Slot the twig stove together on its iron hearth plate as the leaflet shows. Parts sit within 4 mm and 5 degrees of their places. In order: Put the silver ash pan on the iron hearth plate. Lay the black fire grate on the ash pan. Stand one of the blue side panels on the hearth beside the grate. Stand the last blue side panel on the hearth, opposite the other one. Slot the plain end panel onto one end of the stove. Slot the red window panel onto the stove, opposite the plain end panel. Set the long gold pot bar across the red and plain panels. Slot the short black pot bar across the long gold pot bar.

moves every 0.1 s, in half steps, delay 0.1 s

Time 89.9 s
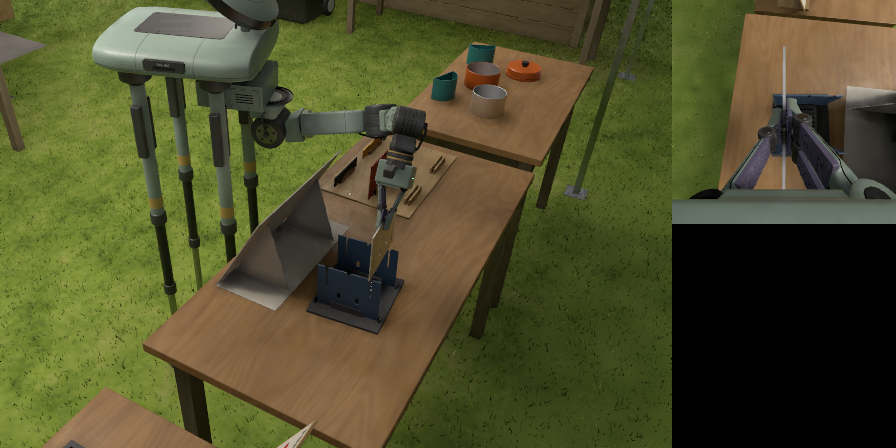C537 R536731557481586454408500539003e540719666

R499496504
hold
R499494502
hold
hold
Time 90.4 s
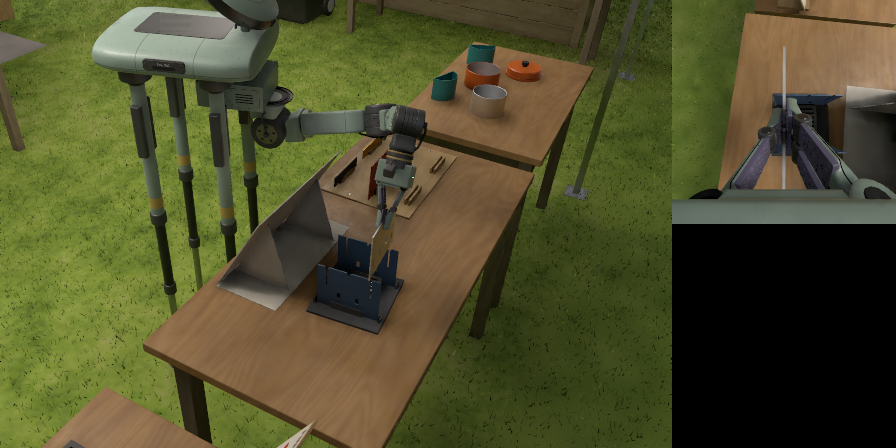C537 R536731558481586454408500539003e540719666

hold
R500510500502500501500
R500522500504500499500
R500526500
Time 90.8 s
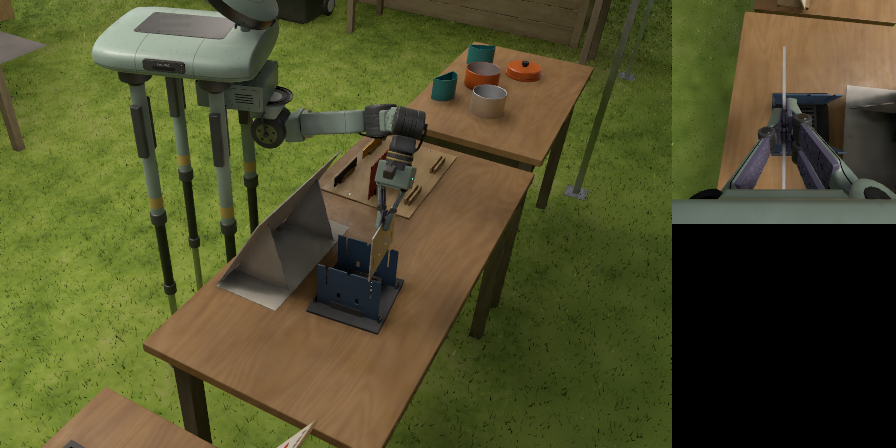C537 R536734558481587455408500539003e540720666

R500522500
R501530502
R501542502
R500550500
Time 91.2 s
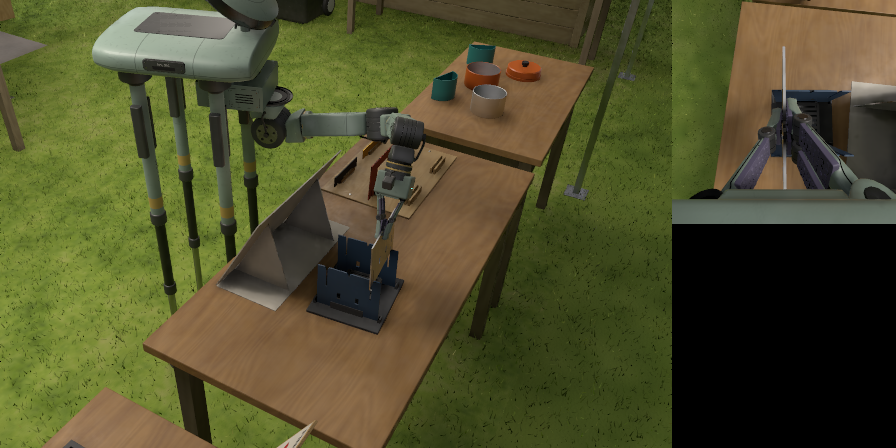C537 R536741558481587455408500539003e542724668

R500550500
R499546502
R499540502
R500538500
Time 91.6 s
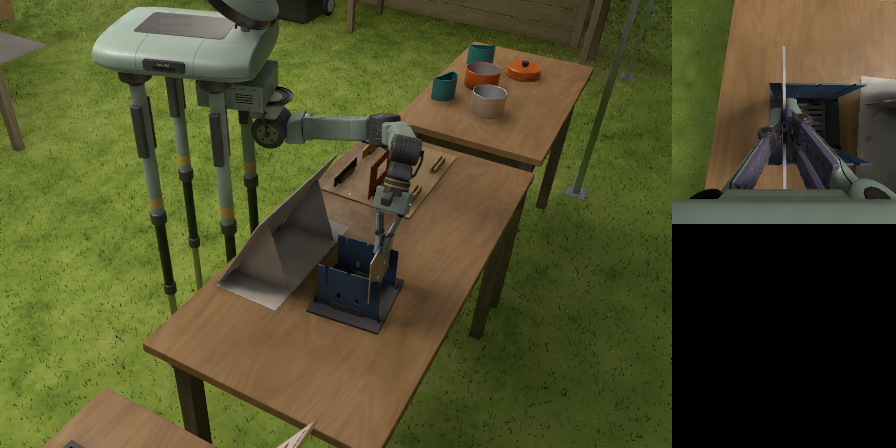C537 R536752557481587455408500539003e543730670

R499546502
R499550502e506538508
R499548502e505538505
R499540502e503526505
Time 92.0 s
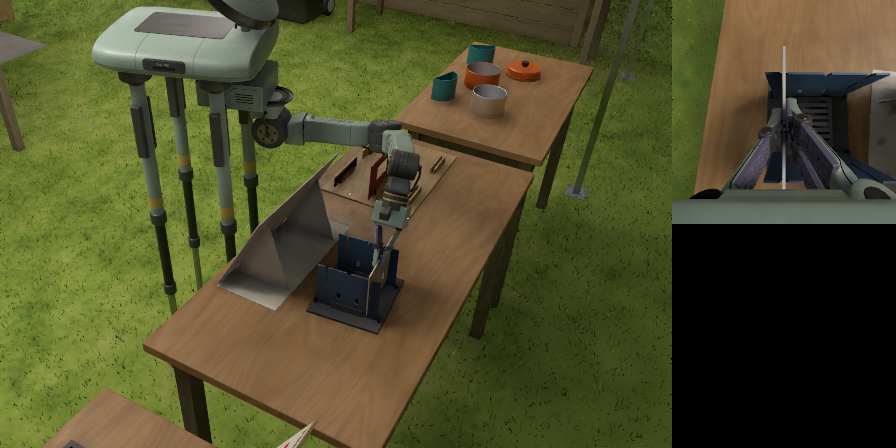C537 R536762558481587455408500539003e544735671

R499528502e502514507
R500510500
hold
hold
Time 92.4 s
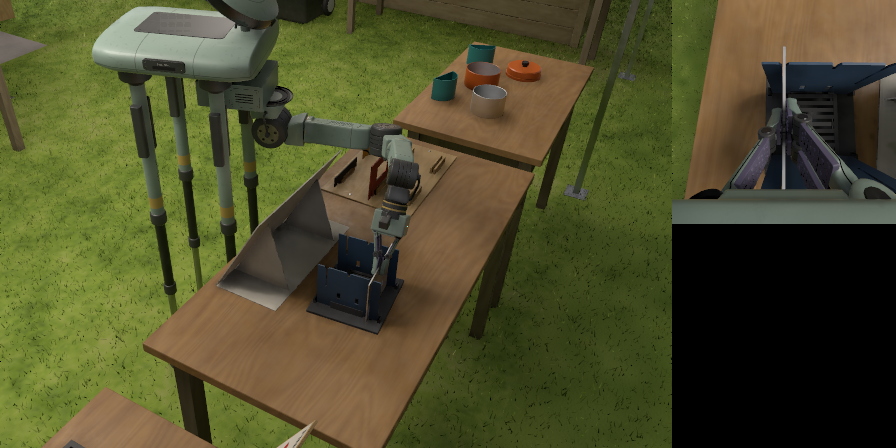C537 R536767558481587455408500539003e545739672

R500502500500502500513
hold
R499502502500500500500
hold
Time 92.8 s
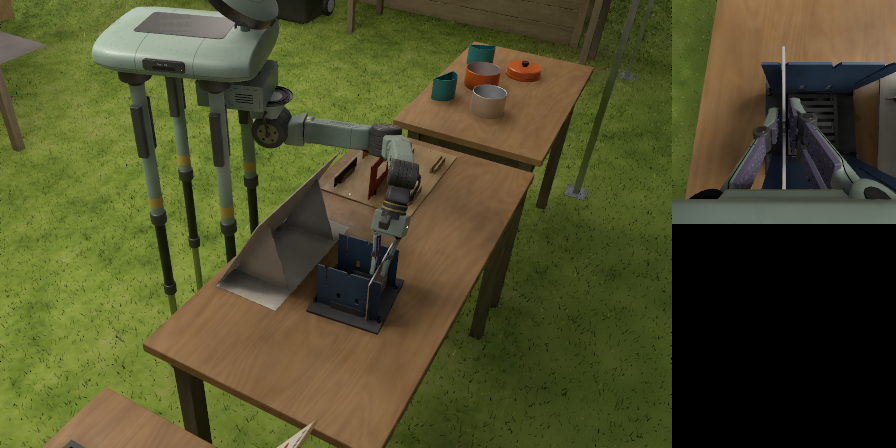C537 R536767558481587455408500540016e545739672

R500494500
R501468498
R501440502500498500515
R501420517502490501500
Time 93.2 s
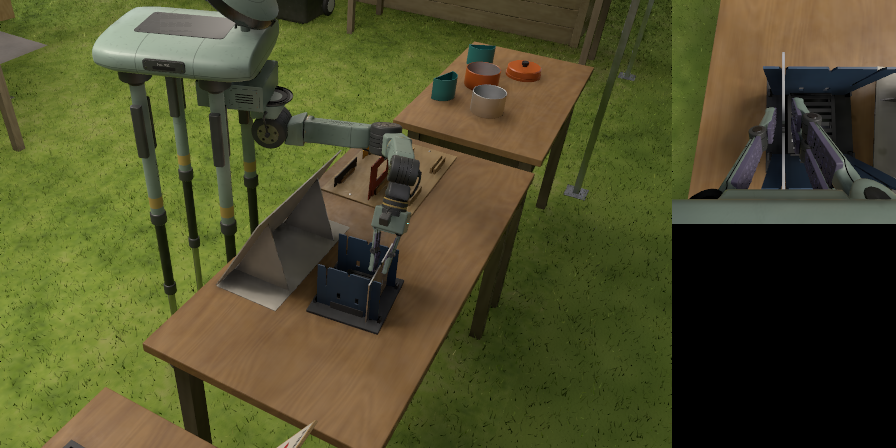C537 R536761558481587455408500539019e544736671

R504418537502476501500
R507436564502458499500
R510464588504444499500
R512484599506438500500
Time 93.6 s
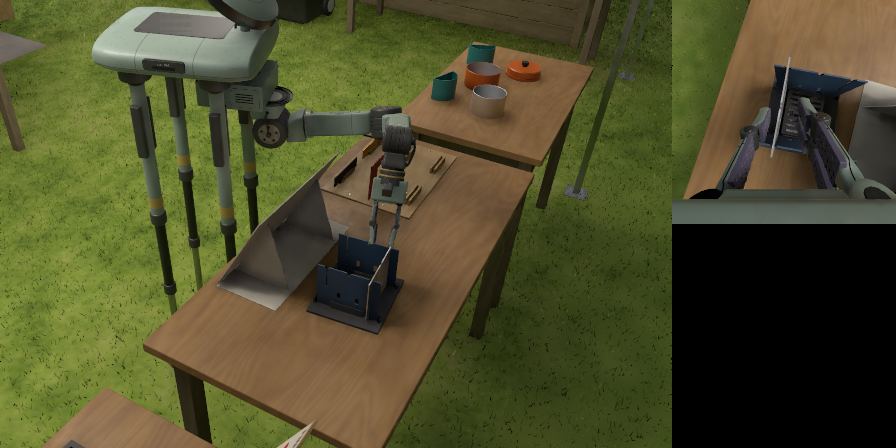C537 R537748568492588453401500516034e545727678

R510494598506438502500
R511498601506436502500
R511500601506438502500e486466577
R511502601507438504500e483468568
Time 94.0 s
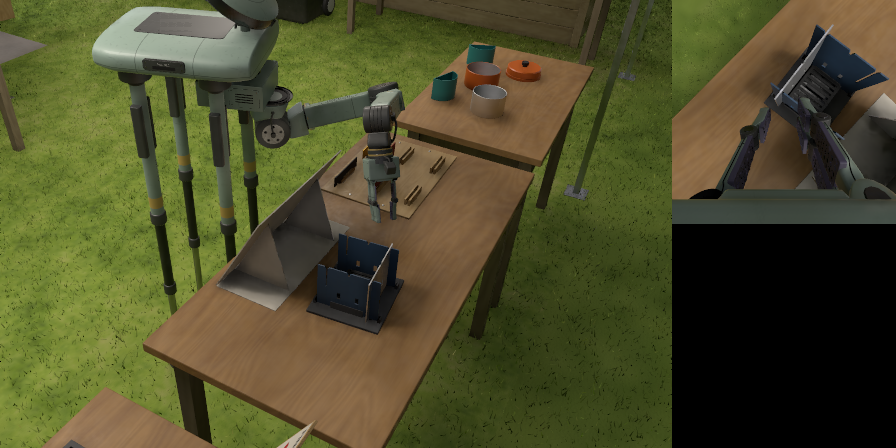C537 R539746590514590458405500469034e545719699

R511502601507436504500e479466567
R510500603505436504500
R510500605505438504500
R510500605505436505500
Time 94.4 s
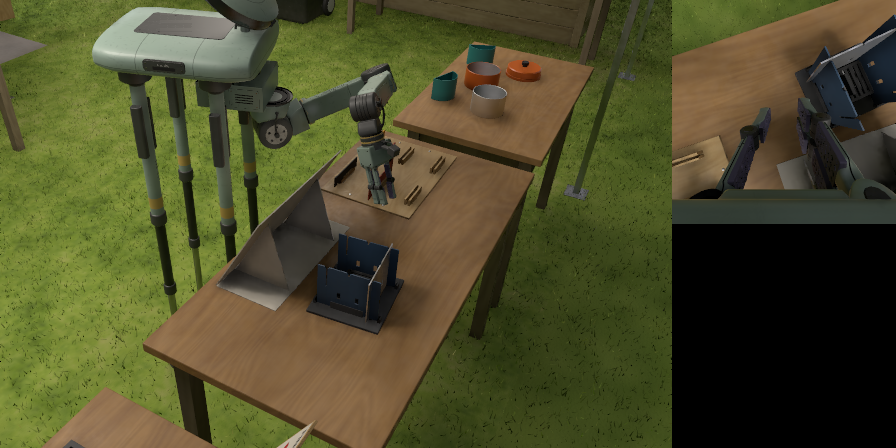C537 R542746612529591471430500429034e540712715

R508500604505436505500
R508500604504438507500
R509500607504436507500e465482559
R509500602502436507500e464486554
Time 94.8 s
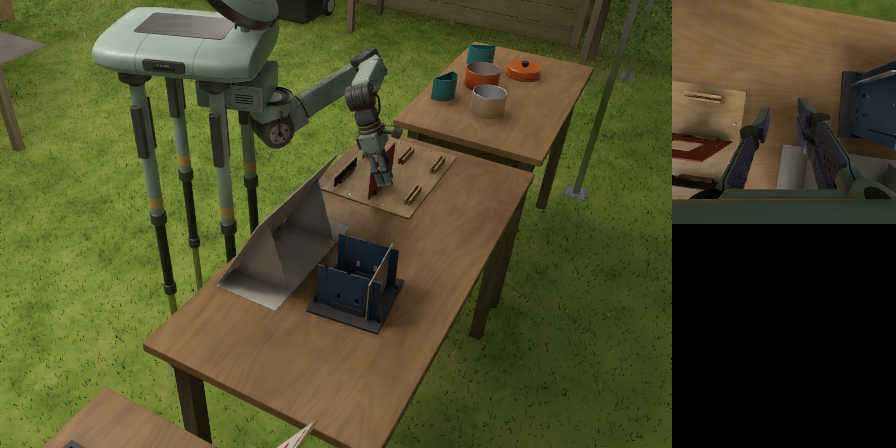C537 R544746635535593488471499404034e532705729

R509502602502436507500e459484557
R508500604502436507500e455484558
R508500604500436506500e453490555
R507502602500436506500e451492555
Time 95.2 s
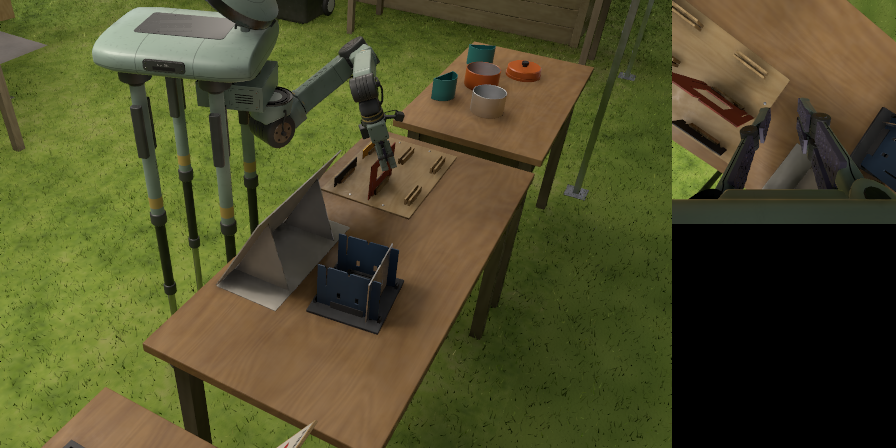C537 R545746658532594505518499402034e523702742

R507502602500436506500e449494554
R508502598498438506500
R510506598499438504500
R508516598499438504500
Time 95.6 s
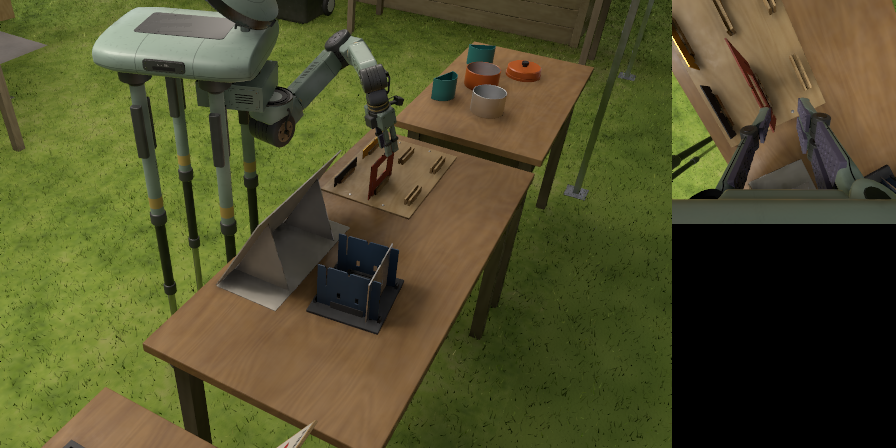C537 R547747683521596518567500425034e509701757

R505526593497442503500
R504536568497458503500
R502540536499476502500e488520520
R501526513
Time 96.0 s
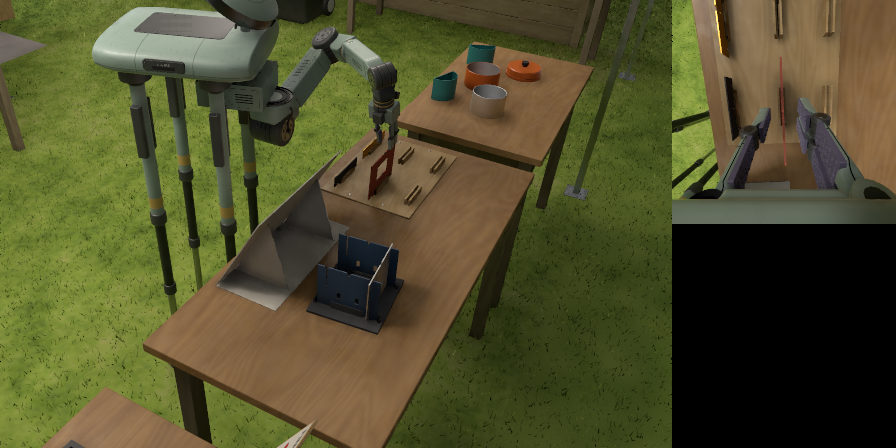C537 R548753697513597522586500450034e501703764

hold
R500500500
R502500501500500500500
R500504500
R498520499
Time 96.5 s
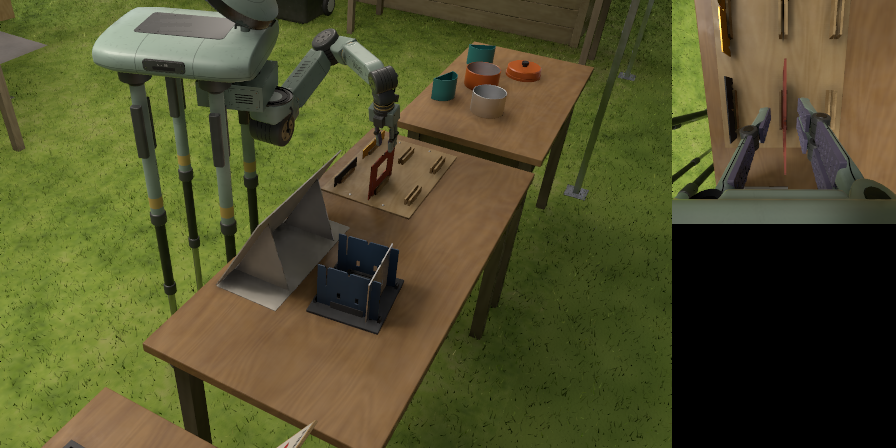C537 R548756698512597522587500451034e501705765

R498536499
R498544499
R498546499500498500500
R500536500
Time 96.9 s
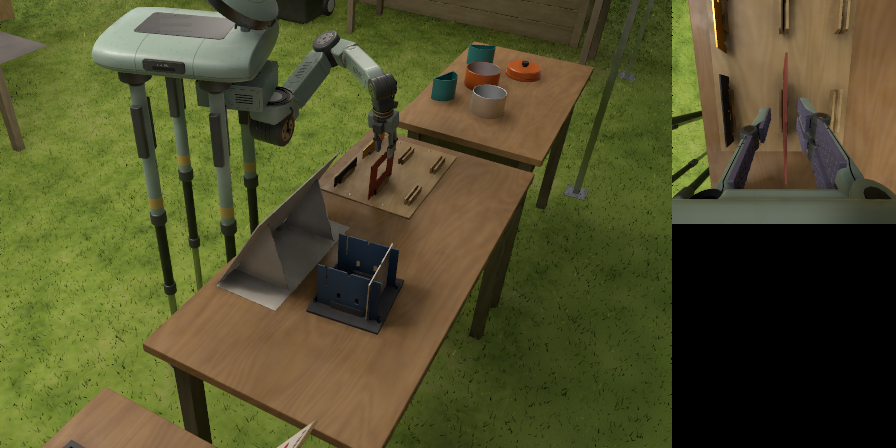C537 R548762698512597523587500452034e502707766

R500526500
R500514500
hold
hold
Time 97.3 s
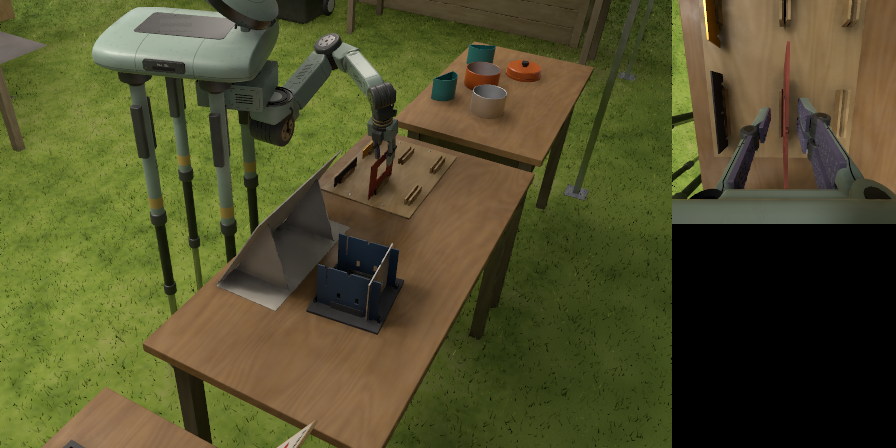C537 R547768698512597523588500452034e503709766

R500500500500500500466
hold
hold
hold
hold
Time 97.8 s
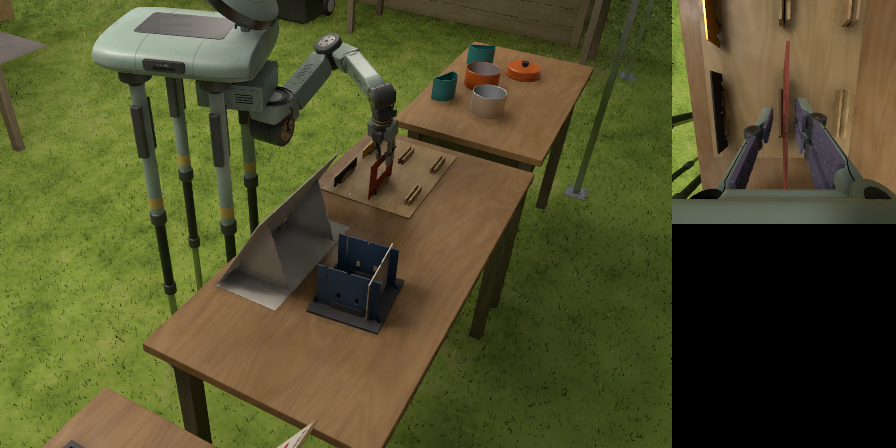C537 R547768698512597523588500452024e503709766

hold
hold
hold
R500496500
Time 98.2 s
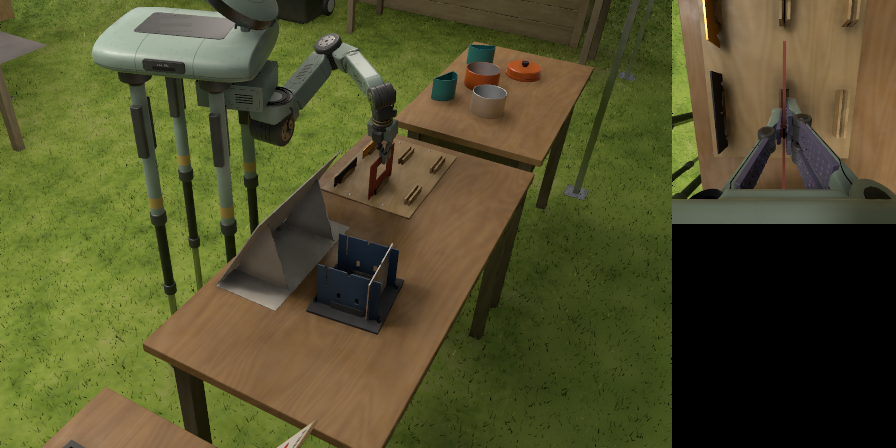C537 R547768698512597523588500452003e503709766

R500474500
R500450500
R498446499
R500452500
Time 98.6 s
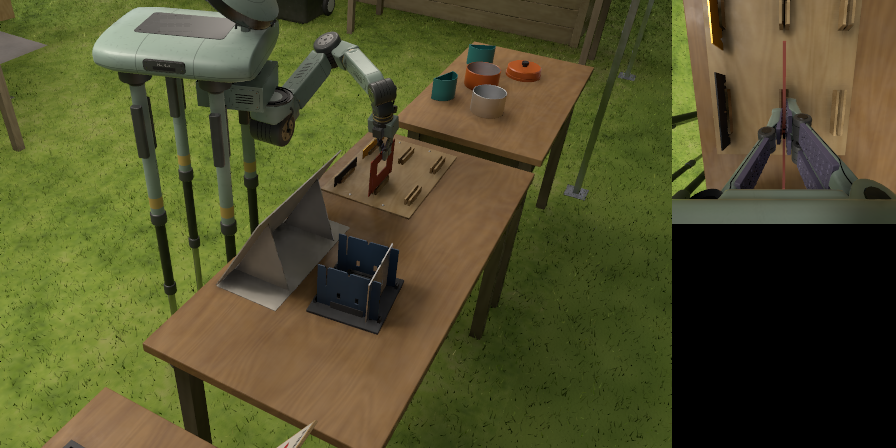C537 R548763698512597523588500452003e502707766

R500470500
hold
hold
hold
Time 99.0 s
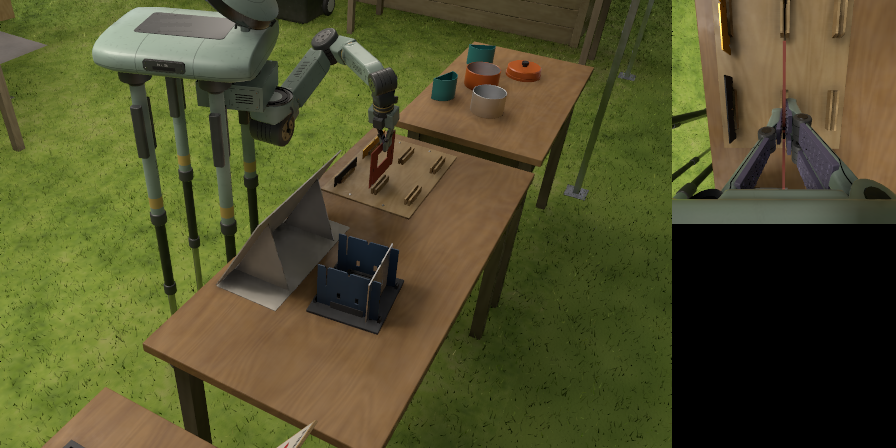C537 R547757698512597523588500452003e501704765

hold
hold
R501500498
hold
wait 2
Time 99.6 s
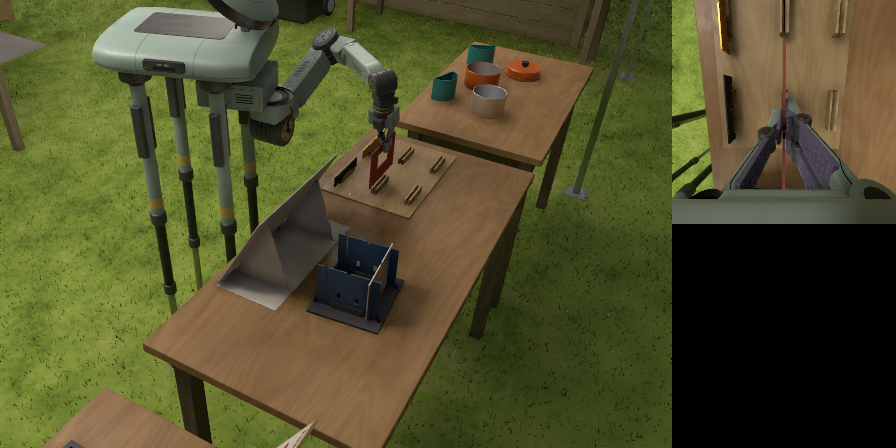C537 R548757698512597523588500452003e501705765

R498468485498512499500
R497442466498524499500e515488483
R497440443501538498500e531486471
R498454427502548499500e542488462
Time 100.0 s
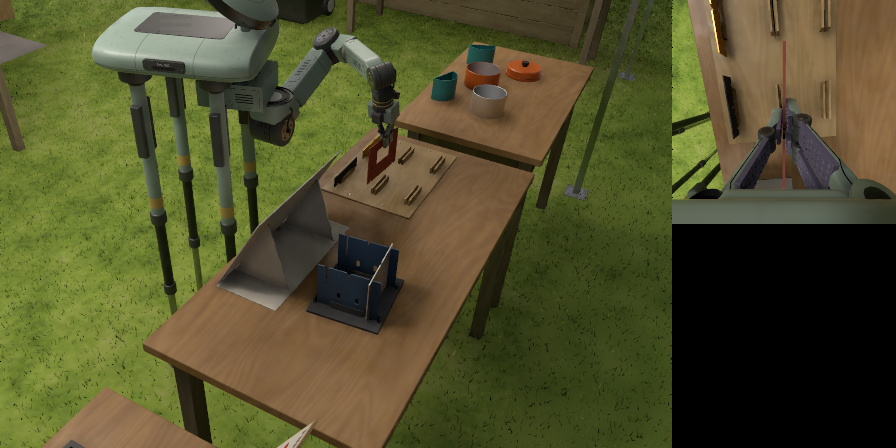C537 R547750693515597520581500442003e502703764

R498464418500554500500
R496470418500554500500
R496476418500554500500
R496480420498554499500
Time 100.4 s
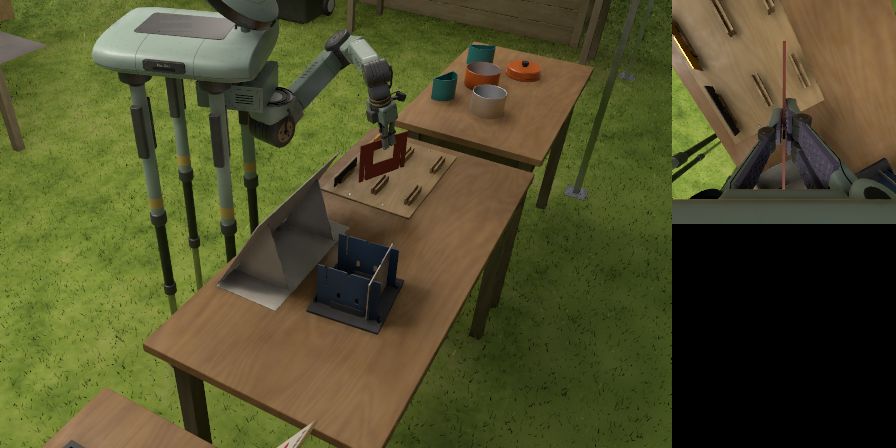C537 R547743675522596514552500414003e512701754

R492480417498556499500
R489478420498554499500
R488478418500554500500e546508448
R486478417500554500500
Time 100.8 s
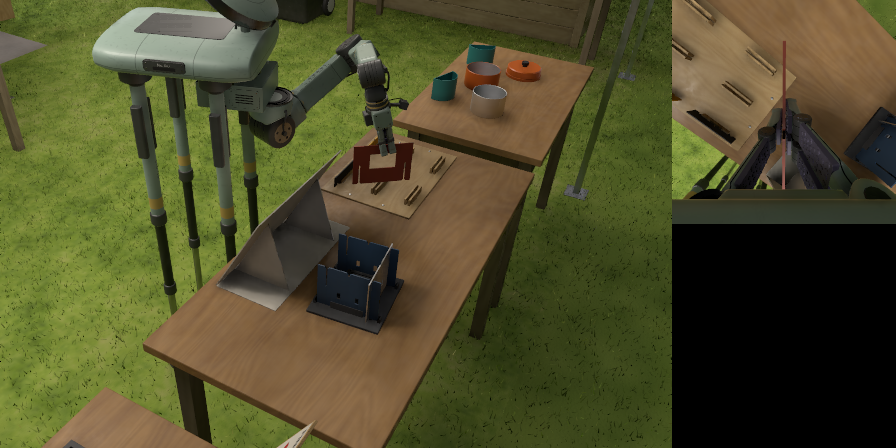C537 R545738657526597503512500401003e521701744

R483480420500554500500
R482478418498554499500
R479478419498552499500
R477478419498554499500
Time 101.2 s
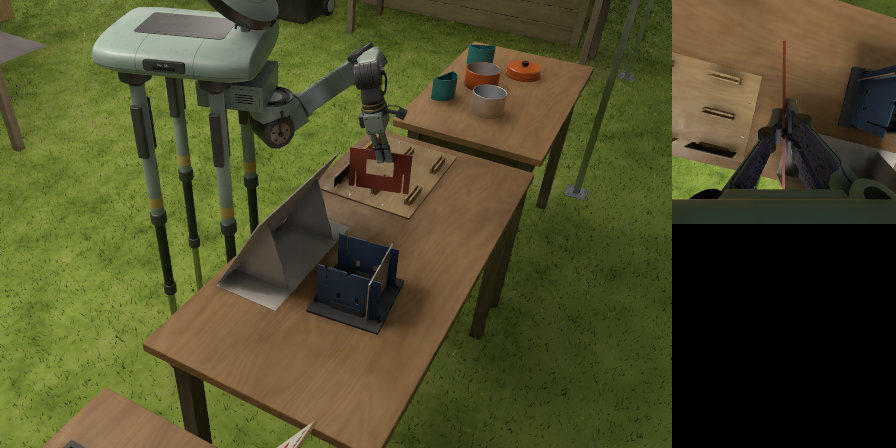C537 R541734639525597493471500404003e530702731

R473478418500554500500
R471478419500554500500e526508430
R468478420498554499500e524510430
R468478422498554499500e518508428
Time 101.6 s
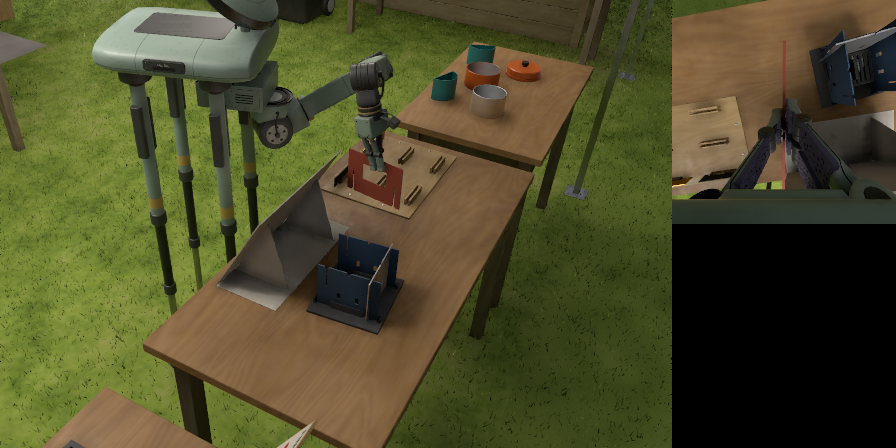C537 R534729618519597482430500428003e537703712

R466478422500554500500
R462480421500552500500
R458478420498554499500
R458478422498554499500
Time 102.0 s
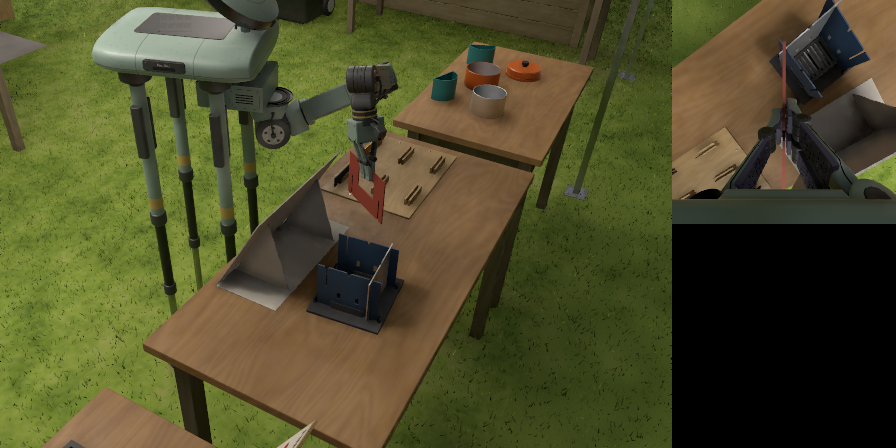C537 R526725601510597476407500462003e539704695

R457480423500554500500
R455482423500554500500
R453484422498554499500
R453492422498554499500
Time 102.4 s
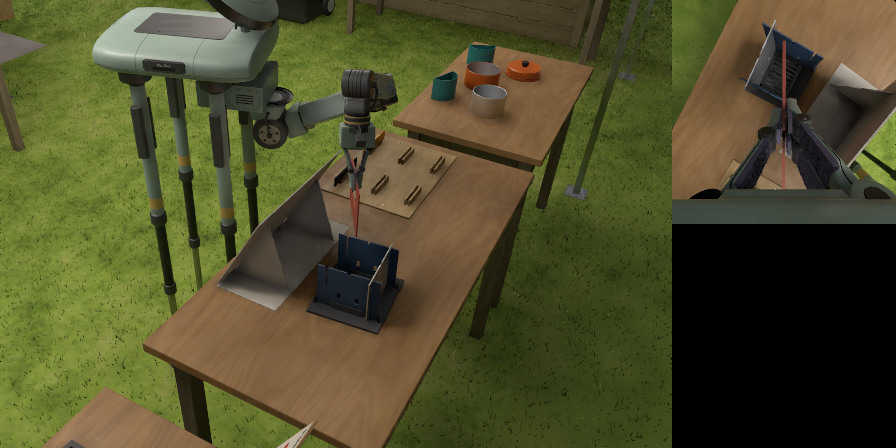C537 R518722586501597474400500498003e538704681

R453512424498554499500
R457532430498550499500
R473546455500532500500e498538454
R489546480501514498500
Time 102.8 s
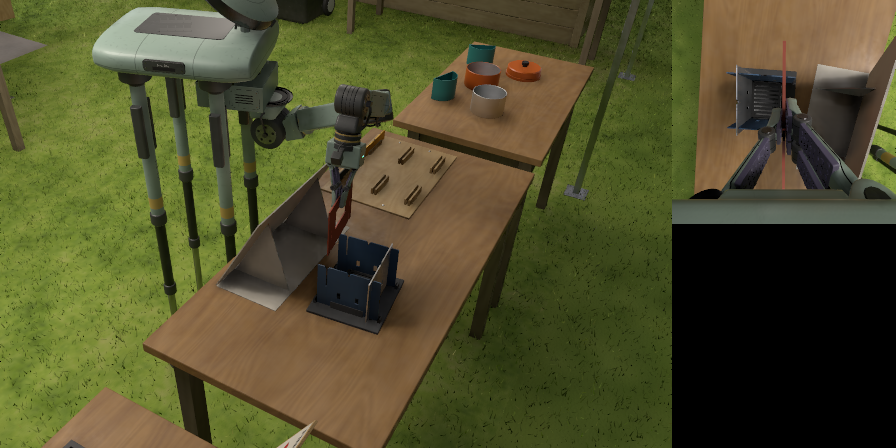C537 R508728569491597476407500537003e535710662

R497530495
R500506500500502500500
R499496502
hold
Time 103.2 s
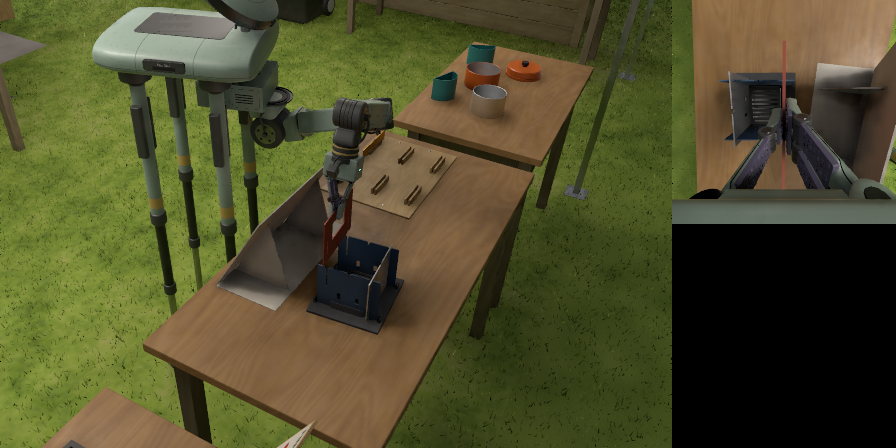C537 R508732568490597476408501540003e536713661

hold
hold
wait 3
R502508501502498501500
R504520499502498499500
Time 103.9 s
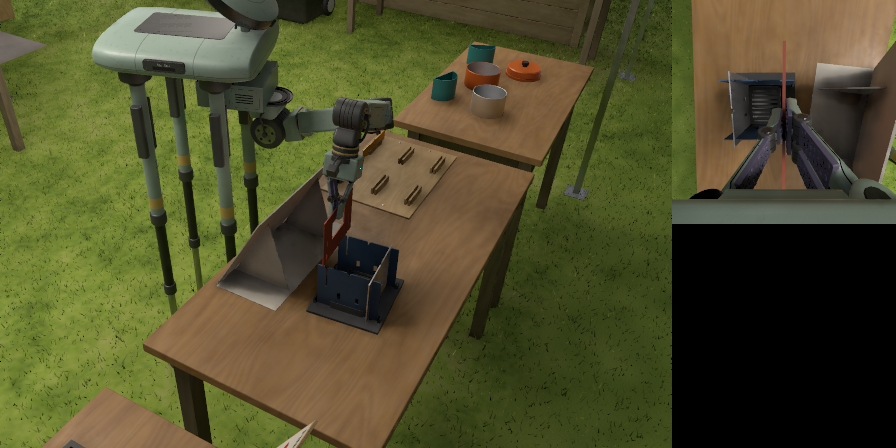C537 R508732569490597476408501539003e536713661

R504526499
R502524501
R500532500
R500540500
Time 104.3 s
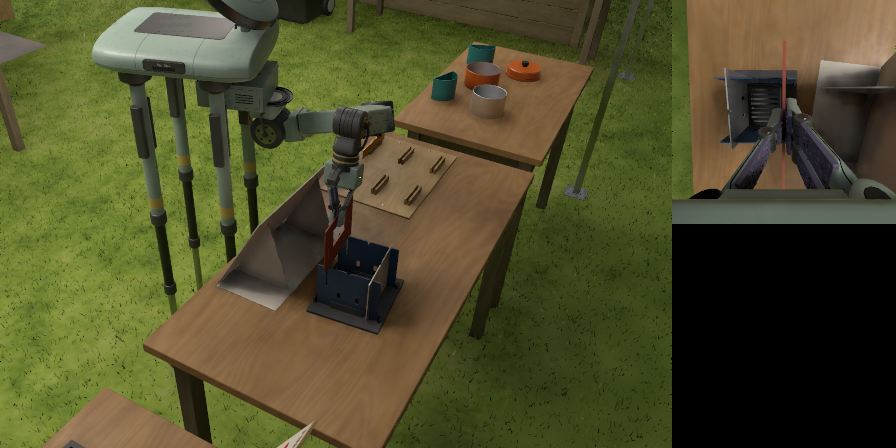C537 R508738568491597477408501539003e537715662

R500550500
R499552502
R500546500
R500538500
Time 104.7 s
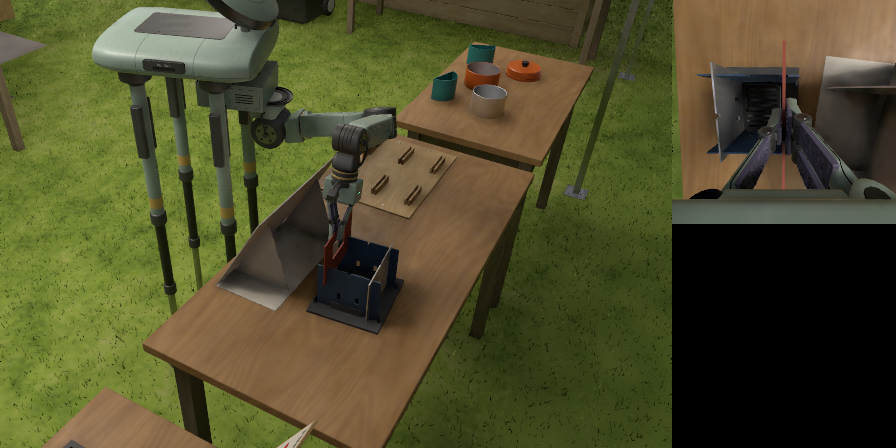C537 R508751568491597477408501539003e539722664

R499540502
R499546502
R500550500
R500552500
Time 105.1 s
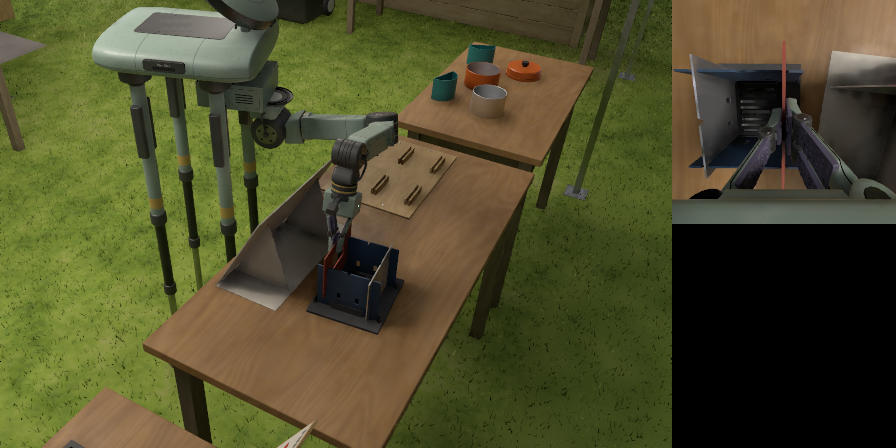C537 R508760568491597477408501539003e541725665

R500540500
R501526502
R499510502
hold
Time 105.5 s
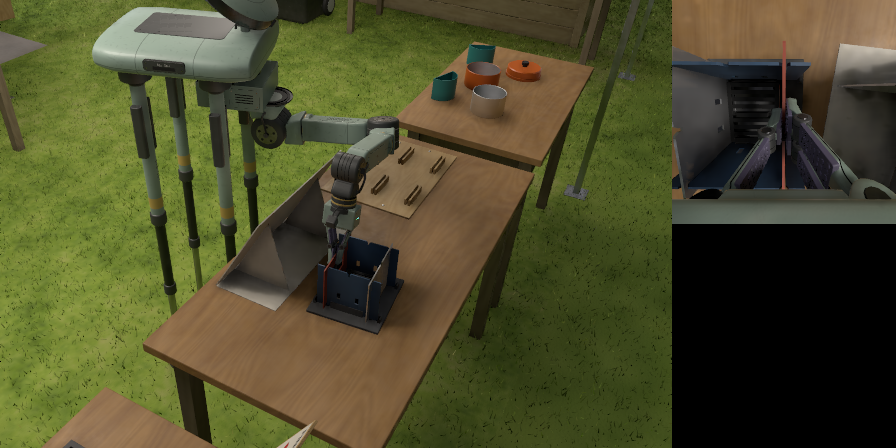C537 R508768568491597477408501539003e542730666

hold
hold
R500502500500500500513
hold
hold
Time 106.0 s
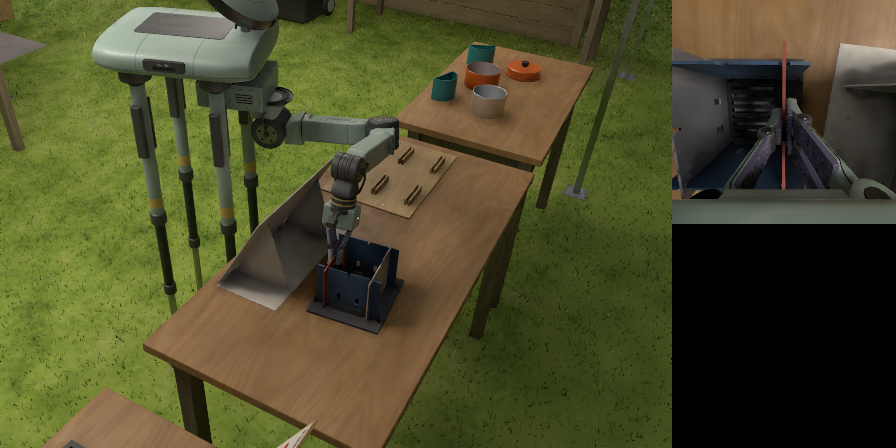C537 R508768568491597477408501539009e542730666

hold
hold
hold
R500482500
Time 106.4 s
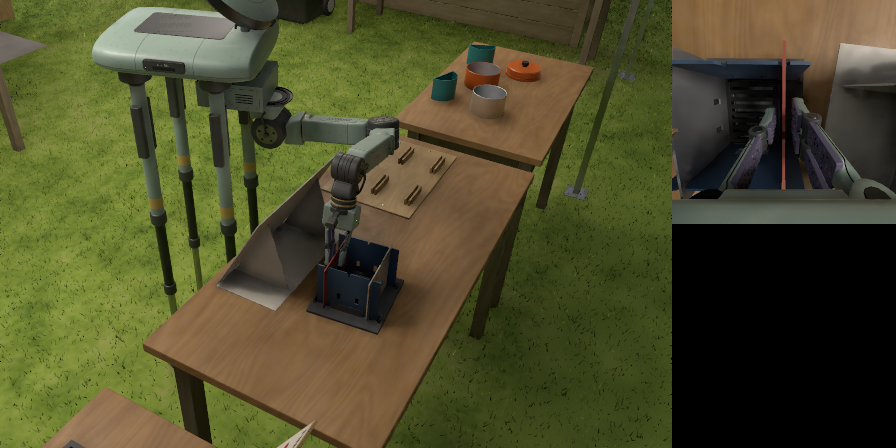C537 R508768568491597477408501539019e542730666

R500450500
R504424509500496500511
R509412526500488500500e498462516
R519420551498476501500
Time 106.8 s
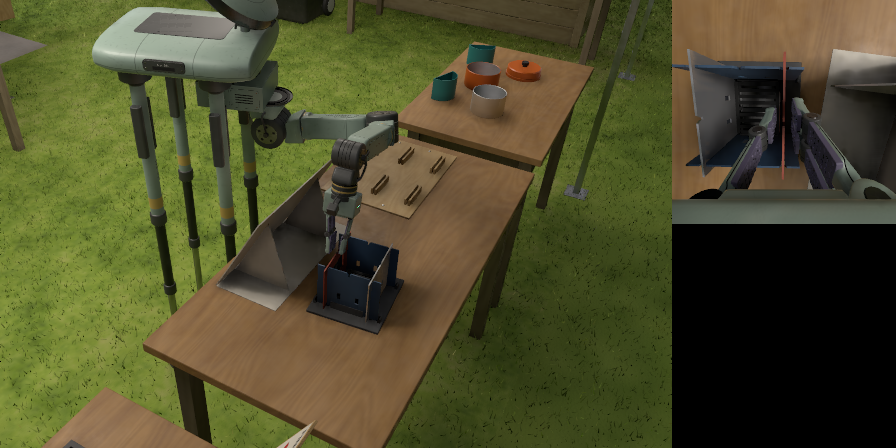C537 R509756570492597476407501536020e541725666

R526446576498464501500
R534466595498456501500
R532482599498454501500
R536490602500452500500
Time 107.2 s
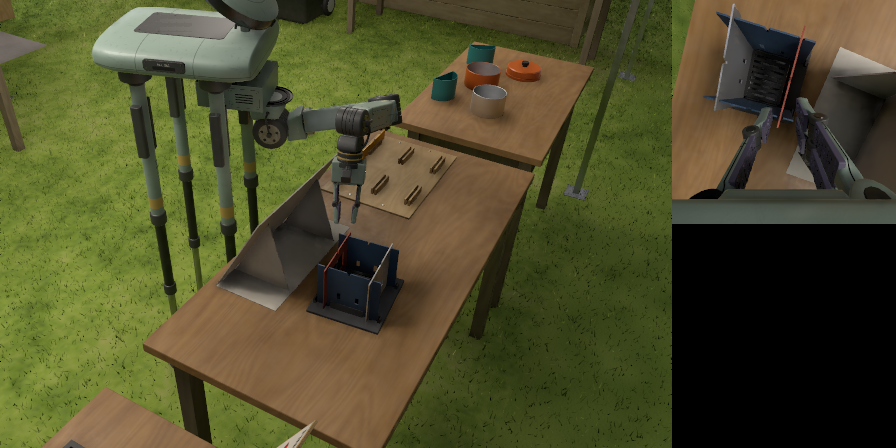C537 R516745590500596472400501504030e544718687

R535496603500452500500
R535500603498452501500e496502603
R535502603498452501500
R533502603498452499500
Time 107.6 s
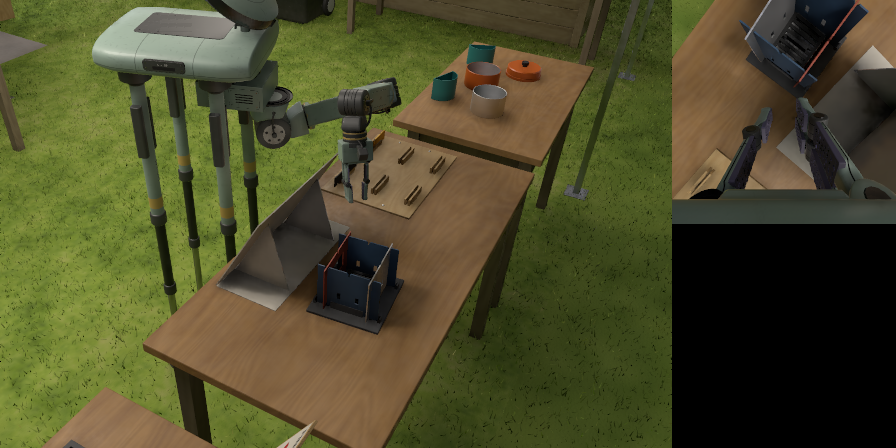C537 R522744609508595471404500473030e544718704

R531502604500452500500
R530504606500450500500
R530506608500450500500e462506599
R528506608499450498500e456510596
